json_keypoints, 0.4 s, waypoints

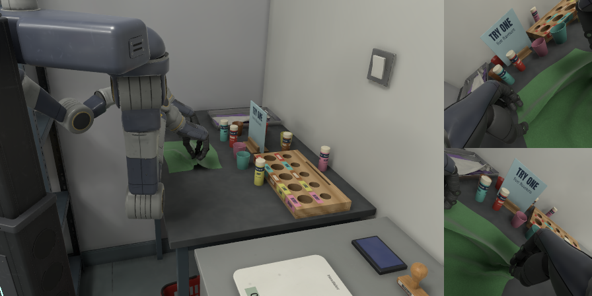R 437 -218 913, 10 -6 -99, 57 -82 11, 0, tips 15 33 124, 21 46 124, 4 45 124, -12 47 122, -28 49 109. L 605 -116 903, -1 -8 -100, -43 90 -7, 30, tips 14 -24 124, 22 -69 126, 4 -69 126, -13 -68 122, -28 -71 110. Base. Camera -564 -559 1451, 87 22 -44, 26 -96 3
{"right": {"points": [424.8, -211.0, 1032.3, 431.4, -209.8, 912.0, 442.7, -226.1, 914.2], "thumb": [15.3, 33.3, 124.3], "index": [20.6, 45.5, 123.9], "middle": [4.1, 44.8, 124.0], "ring": [-12.4, 46.9, 121.6], "little": [-28.1, 49.3, 109.4]}, "left": {"points": [606.1, -106.6, 1022.9, 594.5, -93.5, 901.6, 616.0, -138.6, 905.0], "thumb": [14.5, -24.1, 124.1], "index": [21.7, -69.2, 125.9], "middle": [4.0, -69.0, 125.7], "ring": [-12.7, -67.8, 122.3], "little": [-28.3, -70.6, 110.3]}, "base": [0.0, 0.0, 0.000]}

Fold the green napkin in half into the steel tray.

{"right": {"points": [425.0, -211.3, 1032.0, 431.5, -209.9, 911.8, 442.8, -226.3, 913.9], "thumb": [16.1, 44.6, 121.1], "index": [20.0, 40.8, 122.4], "middle": [4.2, 43.7, 123.4], "ring": [-12.4, 47.4, 121.5], "little": [-27.9, 50.0, 109.4]}, "left": {"points": [604.2, -107.9, 1011.6, 590.3, -85.8, 890.5, 616.5, -141.1, 892.9], "thumb": [15.4, -18.7, 124.0], "index": [21.5, -74.9, 125.6], "middle": [3.9, -75.7, 125.1], "ring": [-12.6, -75.7, 121.8], "little": [-27.9, -78.1, 109.0]}}
